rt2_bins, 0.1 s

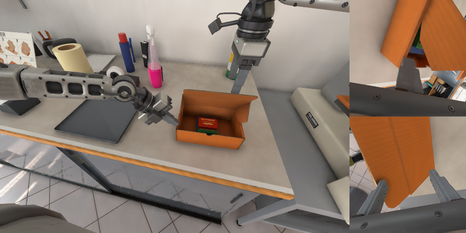R 500 -64 249, -1 0 -100, 100 7 -1, 74. L 434 99 97, 23 -64 -74, 23 -70 68, 0. Base. Head 14 46. Camera 118 20 460, 68 17 -72, 25 -97 0

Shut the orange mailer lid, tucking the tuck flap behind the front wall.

0 128 128 128 128 128 128 83 128 125 125 128 128 128 255 128 128 128 128 128
